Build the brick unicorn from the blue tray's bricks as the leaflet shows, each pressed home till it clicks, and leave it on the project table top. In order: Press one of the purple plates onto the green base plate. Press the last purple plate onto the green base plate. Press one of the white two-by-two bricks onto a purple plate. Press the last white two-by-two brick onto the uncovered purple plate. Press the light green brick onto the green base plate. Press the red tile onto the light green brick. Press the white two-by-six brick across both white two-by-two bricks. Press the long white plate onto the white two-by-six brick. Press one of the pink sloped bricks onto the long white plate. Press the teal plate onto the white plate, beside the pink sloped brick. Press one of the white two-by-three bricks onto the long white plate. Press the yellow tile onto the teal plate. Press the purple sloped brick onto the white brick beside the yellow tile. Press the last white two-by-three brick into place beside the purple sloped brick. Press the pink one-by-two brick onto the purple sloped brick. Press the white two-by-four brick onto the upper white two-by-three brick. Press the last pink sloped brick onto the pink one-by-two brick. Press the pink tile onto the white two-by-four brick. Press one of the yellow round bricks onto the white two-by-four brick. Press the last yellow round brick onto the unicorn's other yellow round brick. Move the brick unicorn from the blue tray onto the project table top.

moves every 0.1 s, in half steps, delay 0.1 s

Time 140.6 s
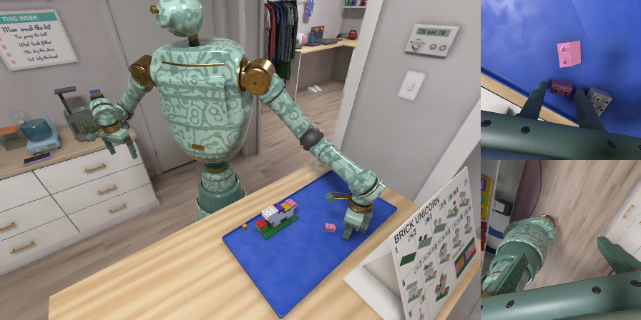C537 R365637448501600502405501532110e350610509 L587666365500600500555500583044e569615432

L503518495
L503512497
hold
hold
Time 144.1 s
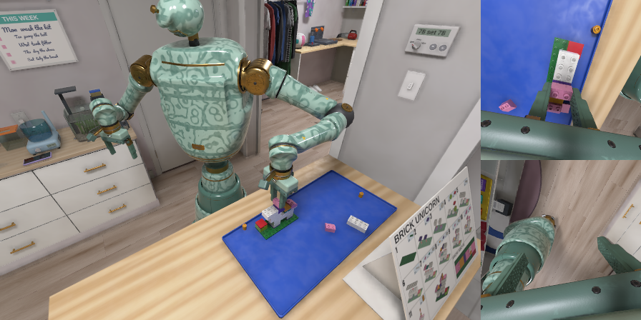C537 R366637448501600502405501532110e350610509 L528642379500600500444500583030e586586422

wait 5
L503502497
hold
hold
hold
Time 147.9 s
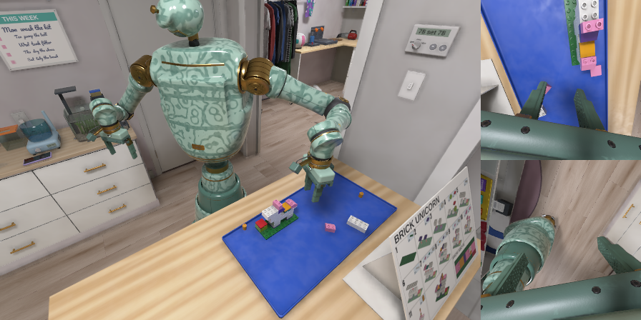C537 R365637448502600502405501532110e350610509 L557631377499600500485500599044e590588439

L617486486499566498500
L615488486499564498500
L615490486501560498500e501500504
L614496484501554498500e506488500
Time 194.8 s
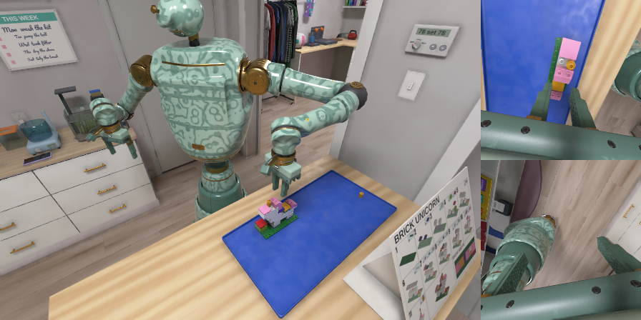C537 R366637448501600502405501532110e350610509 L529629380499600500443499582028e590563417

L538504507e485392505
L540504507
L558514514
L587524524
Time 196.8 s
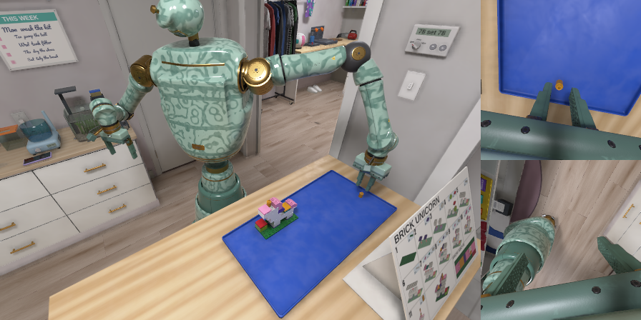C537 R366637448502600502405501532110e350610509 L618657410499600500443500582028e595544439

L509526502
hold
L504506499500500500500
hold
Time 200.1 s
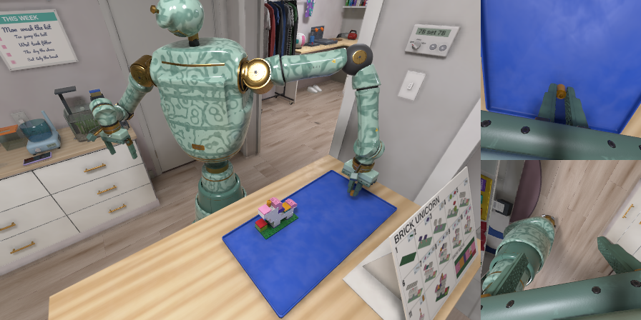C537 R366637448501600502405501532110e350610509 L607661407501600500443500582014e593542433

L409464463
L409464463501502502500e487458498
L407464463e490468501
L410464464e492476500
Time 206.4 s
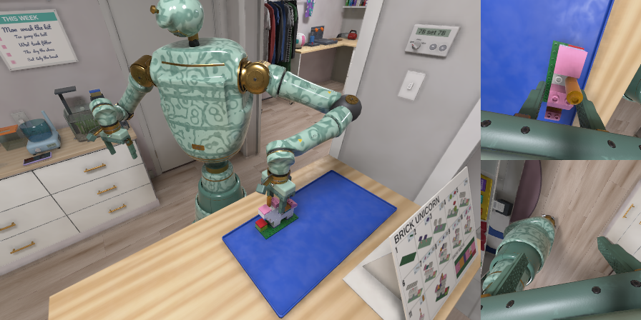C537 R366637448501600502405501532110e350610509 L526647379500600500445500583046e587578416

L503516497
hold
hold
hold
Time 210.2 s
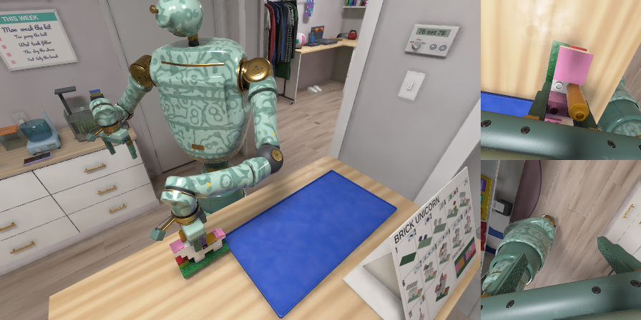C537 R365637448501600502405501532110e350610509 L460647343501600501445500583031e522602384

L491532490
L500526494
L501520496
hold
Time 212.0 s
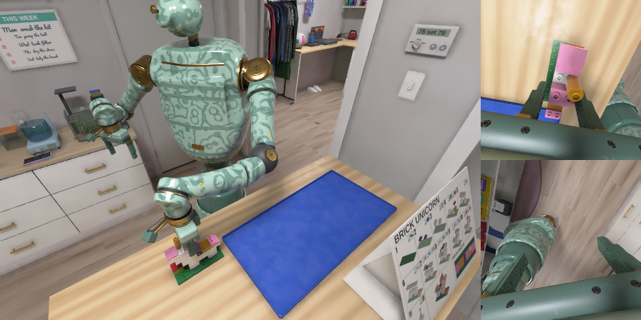C537 R366637448501600502405501532110e350610509 L458643342500600499445500583044e518600383

L506400505502500499540
L521426534500500500526
L536458564
L543484575e560480499
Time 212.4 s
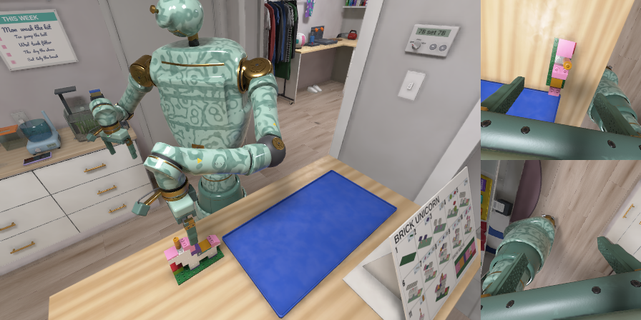C537 R365637448502600502405501532110e350610509 L459623345499600499445500583110e523589377

L542500569504500499500e549488502
L530506550e530490502
L517506528
L508506512
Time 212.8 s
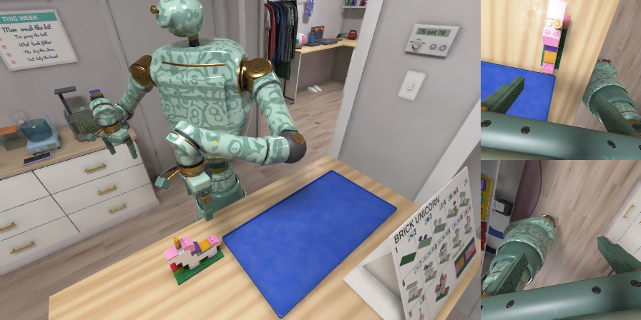C537 R366637448502600502405501532110e350610509 L467620360500600499445501583110e536588378

L505506503
hold
hold
hold
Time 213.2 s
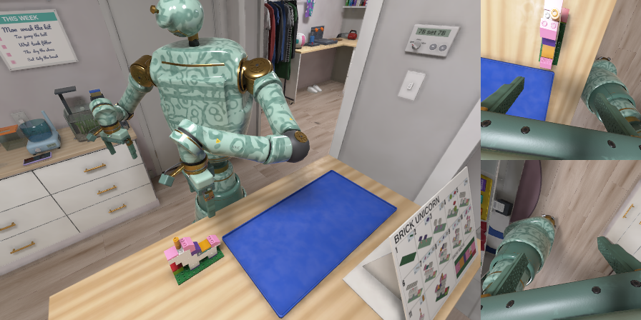C537 R366637448501600502405501532110e350610509 L468620362500600500445500583110e538587378

hold
L501504496
L498504494
hold
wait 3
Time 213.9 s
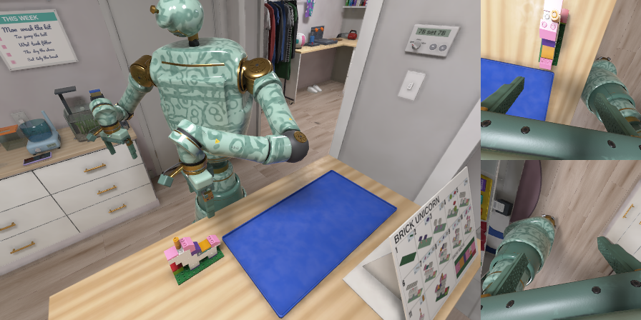C537 R365637448501600502405501532110e350610509 L468620361500600500445500583110e537587378

hold
hold
hold
hold
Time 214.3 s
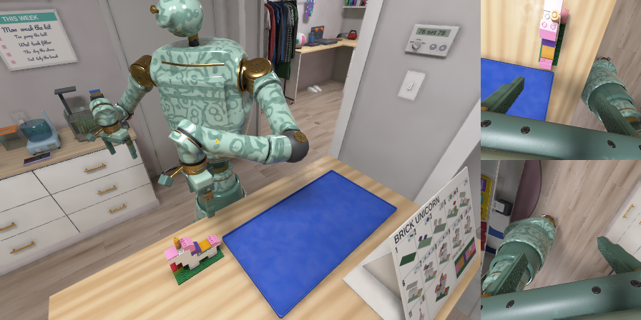C537 R365637448501600502405501532110e350610509 L468620361500600500445500583110e537587378

hold
hold
hold
hold
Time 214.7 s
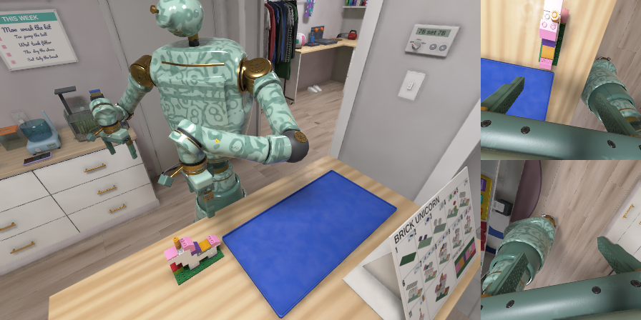C537 R365637448501600502405501532110e350610509 L468620361500600500445500583110e537587378

done
